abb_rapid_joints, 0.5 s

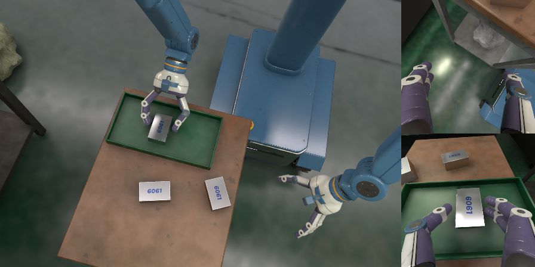R joints 92 38 113 -30 69 75, 454 -369 41, 77 -2 -64, -1 -100 1, 60, tips 0 -39 145, 12 38 147, -12 38 147. L joints 97 -15 76 81 -21 -31, 583 26 25, 18 -38 -91, -86 -51 4, 126, tips 0 75 145, 12 -74 147, -12 -74 147. Torso joints 621. Camera 805 -241 864, -39 -2 -92, -24 97 8
T_ROB_R: MoveAbsJ [92.0,38.3,113.0,-29.5,68.9,74.6], vmax, fine, tool0;
T_ROB_R: g_MoveTo 60.0;
T_ROB_R: Set_thumb [0.0,-38.6,145.2];
T_ROB_R: Set_index [11.5,38.5,146.6];
T_ROB_R: Set_middle [-11.5,38.4,146.5];
T_ROB_L: MoveAbsJ [97.2,-14.8,75.6,81.1,-20.5,-31.5], vmax, fine, tool0;
T_ROB_L: g_MoveTo 126.1;
T_ROB_L: Set_thumb [0.0,75.1,145.4];
T_ROB_L: Set_index [11.5,-74.0,146.6];
T_ROB_L: Set_middle [-11.5,-74.0,146.6];
Set_torso [621.4];

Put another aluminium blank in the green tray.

T_ROB_R: MoveAbsJ [103.2,33.9,118.8,-28.7,61.5,69.8], vmax, fine, tool0;
T_ROB_R: g_MoveTo 65.1;
T_ROB_R: Set_thumb [0.0,-42.6,145.1];
T_ROB_R: Set_index [11.5,40.4,146.6];
T_ROB_R: Set_middle [-11.5,40.4,146.5];
T_ROB_L: MoveAbsJ [97.1,-14.8,75.5,81.0,-20.5,-31.4], vmax, fine, tool0;
